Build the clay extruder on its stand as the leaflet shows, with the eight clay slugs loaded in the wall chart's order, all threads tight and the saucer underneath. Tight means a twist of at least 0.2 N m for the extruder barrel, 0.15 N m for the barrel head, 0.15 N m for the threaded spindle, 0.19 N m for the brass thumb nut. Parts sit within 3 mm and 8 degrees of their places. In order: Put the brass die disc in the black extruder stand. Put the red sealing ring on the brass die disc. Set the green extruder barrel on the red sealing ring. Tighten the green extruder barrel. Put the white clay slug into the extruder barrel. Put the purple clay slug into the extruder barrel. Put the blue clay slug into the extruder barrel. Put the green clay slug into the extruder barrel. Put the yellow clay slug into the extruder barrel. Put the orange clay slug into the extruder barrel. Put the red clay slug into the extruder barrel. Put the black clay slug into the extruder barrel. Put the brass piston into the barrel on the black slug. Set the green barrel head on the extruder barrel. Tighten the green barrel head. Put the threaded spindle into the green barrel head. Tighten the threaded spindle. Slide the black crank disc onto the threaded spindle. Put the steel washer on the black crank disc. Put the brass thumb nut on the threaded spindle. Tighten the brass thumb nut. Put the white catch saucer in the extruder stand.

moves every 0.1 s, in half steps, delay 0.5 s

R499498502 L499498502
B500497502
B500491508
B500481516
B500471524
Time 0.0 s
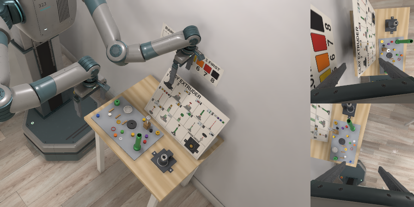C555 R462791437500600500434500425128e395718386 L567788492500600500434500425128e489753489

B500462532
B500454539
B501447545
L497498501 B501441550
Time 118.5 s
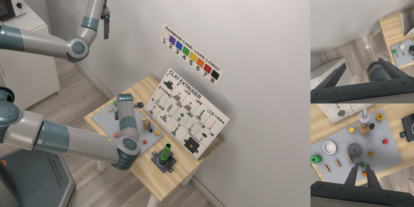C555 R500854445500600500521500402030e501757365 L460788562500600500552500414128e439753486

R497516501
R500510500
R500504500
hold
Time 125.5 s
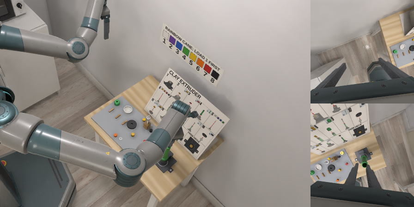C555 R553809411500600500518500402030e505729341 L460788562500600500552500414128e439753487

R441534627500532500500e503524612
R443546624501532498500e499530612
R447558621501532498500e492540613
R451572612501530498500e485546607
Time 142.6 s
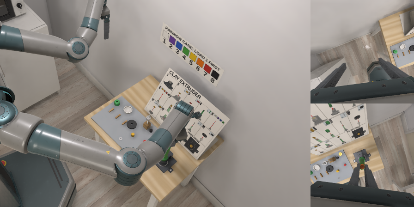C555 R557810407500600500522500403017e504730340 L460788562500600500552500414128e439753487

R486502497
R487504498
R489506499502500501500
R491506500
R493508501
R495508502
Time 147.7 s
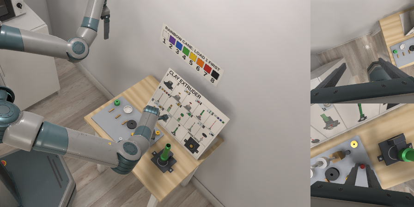C555 R531858432500600500521500402030e501755360 L460788562500600500552500414128e439753486

hold
hold
hold
hold
R497478501
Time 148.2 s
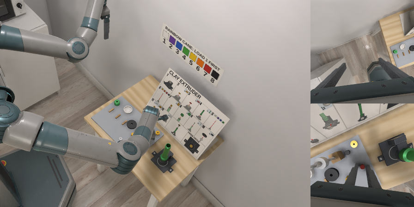C555 R531859432500600500521500402016e501756360 L460788562500600500552500414128e439753486

R497456501
R501426498
R504404493
R511386488500498500500
R516374481
R525370473
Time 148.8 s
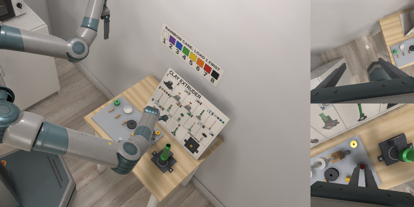C555 R531858432500600500521500402017e501755360 L460788562500600500552500414128e439753486

R533372465
R543376457
R551382450
R559392442500498500500
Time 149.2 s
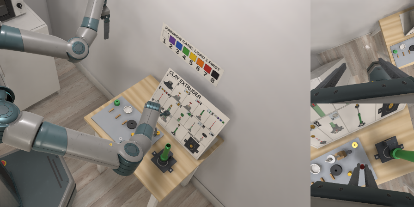C555 R532843431500600500521500402017e504746355 L460788562500600500552500414128e439753486

R565404435
R571422428
R572440429
R562472435
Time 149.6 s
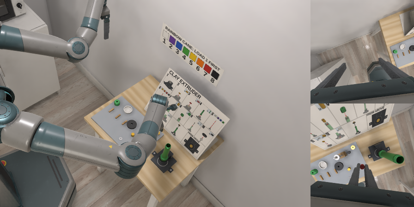C555 R538823426500600500521500402017e505736348 L460788562500600500552500414128e439753486

R551498450
R531516466
R517522480
R506516492
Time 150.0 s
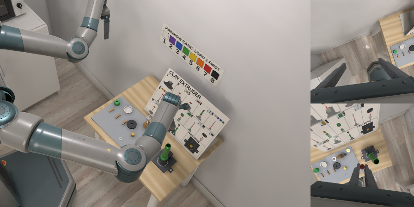C555 R547810417500600500522500403017e505730343 L460788562500600500552500414128e439753486

hold
hold
hold
hold
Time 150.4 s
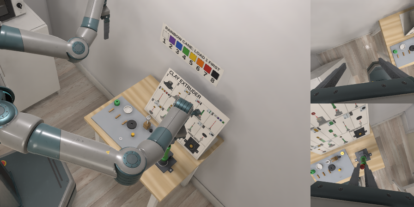C555 R557808407500600500522500403017e504730340 L460788562500600500552500414128e439753487

R496498500
R491500500
R487500498e500496500
R486502497
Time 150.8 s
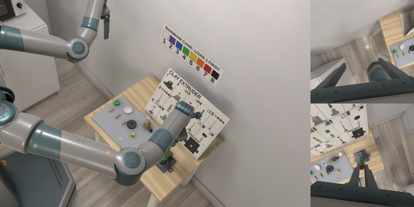C555 R558810407500600500522500403017e504730341 L460788562500600500552500414128e439753487

R486502497
R487504500
R487504500
R489506499
R491508500
R496510500
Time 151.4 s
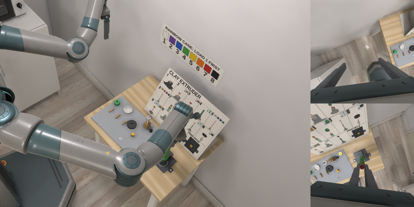C555 R556811406500600500522500403017e504730340 L460788562500600500552500414128e439753487

R496512500
R497512501
R497510501
hold
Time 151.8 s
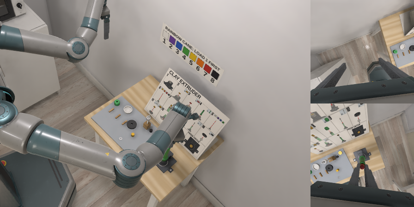C555 R555812406500600500522500403017e504730338 L460788562500600500552500414128e439753487

hold
hold
hold
R496496500500500500509
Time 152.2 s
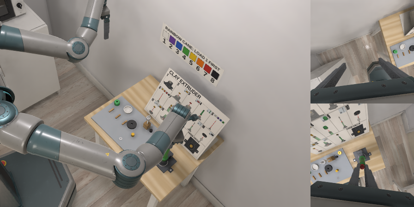C555 R555814406500600500522500403017e504731339 L460788562500600500552500414128e439753487

hold
hold
hold
R497498501
hold
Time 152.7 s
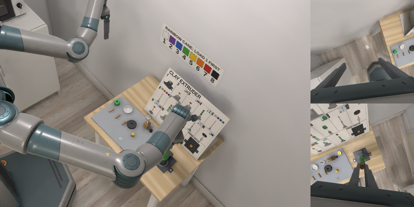C555 R555815406500600500522500403018e504731339 L460788562500600500552500414128e439753487

hold
R495480504500502500504
R493462514500506500500
R483458541500510500500
R473470569500516500500
R467498595500522500500
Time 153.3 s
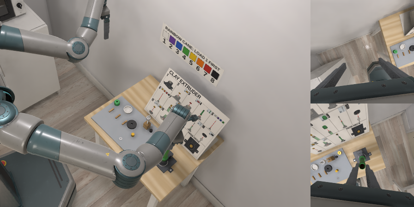C555 R555815406500600500522500403026e504731339 L460788562500600500552500414128e439753487

R465528608500526500500
R464556610500530500500
R463572607500532500500
R464584601500534500500
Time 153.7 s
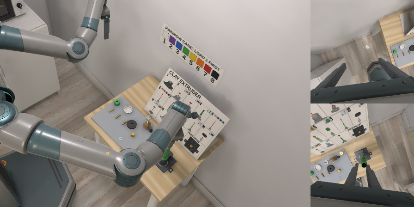C555 R554811409500600500519500402030e504730340 L460788562500600500552500414128e439753487

R466592593501536498500
R467600586501534498500
R471606579501532498500
R474608568501528498500
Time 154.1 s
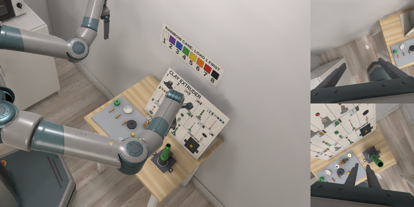C555 R548817428499600500502500400030e506734354 L460788562500600500552500414128e439753487

R479604554501526498500
R485594537501520498500
R489580526501516498500
R494560512
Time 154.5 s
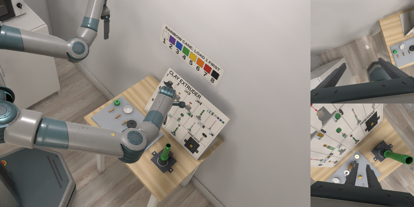C555 R544830440499600500486500401030e506741365 L460788562500600500552500414128e439753486

R496540507
R496522503
hold
hold
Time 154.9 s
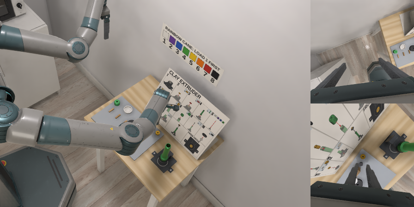C555 R540848449499600500471500404030e502753378 L460788562500600500552500414128e439753486

hold
hold
R497506496
R497514496
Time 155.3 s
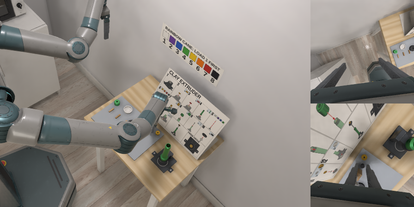C555 R540854450500600500469500405030e500756381 L460788562500600500552500414128e439753486

R497522496
R496522498
R496516498
R496510500
R497504501
hold
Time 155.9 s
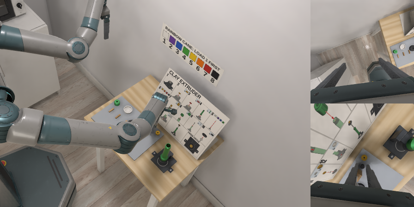C555 R540855450500600500469500405030e500756381 L460788562500600500552500414128e439753486

hold
hold
R498496499500500500484
hold
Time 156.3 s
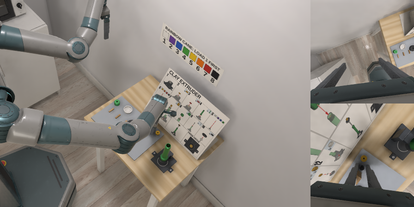C555 R540859450500600500469500405030e499758382 L460788562500600500552500414128e439753486

hold
hold
hold
hold
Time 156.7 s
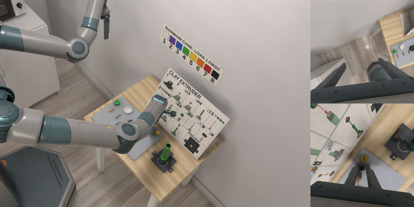C555 R540859450500600500469500405030e499758382 L460788562500600500552500414128e439753486

R496478500
R496456498500498500500
R501424494500492500500
R503402486500486500500
R510384471500480500500
R514374460500474500500
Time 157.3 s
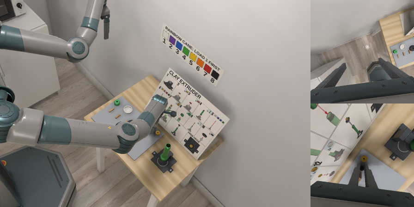C555 R540859450500600500469500405017e499758382 L460788562500600500552500414128e439753486

R522374444500470500500
R526378432499466502500
R529386421499464502500
R534392412499464502500
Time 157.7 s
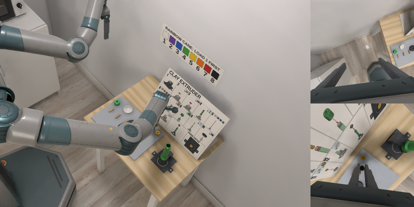C555 R541845448500600500475500403017e503751376 L460788562500600500552500414128e439753486

R539402403499464502500
R541414395497466501500
R541428393498468499500
R541444395498474499500
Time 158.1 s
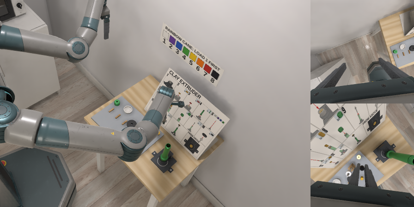C555 R545826438500600501493501400017e506740364 L460788562500600500552500414128e439753486

R537466406500478500500e495478453
R530484423499484502500e493484465
R521502446
R510512467
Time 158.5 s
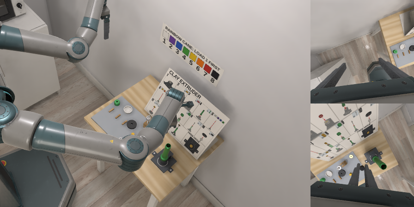C555 R551813425500600500510500400017e506733354 L460788562500600500552500414128e439753486

R504512484
hold
hold
hold
